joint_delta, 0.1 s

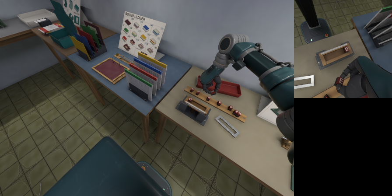R joints 91 5 -92 54 99 -96 -72, 600 13 143, 17 -52 -84, -51 68 -53, 5, tips 15 33 124, 15 61 125, 7 44 63, -10 42 57, -22 41 51. Torso joints 679. Base. Camera 112 45 571, 45 38 -81, 63 -77 0

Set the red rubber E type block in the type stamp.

R486490524492536439315495t502517494i503483494m500500500r500500500l500501499
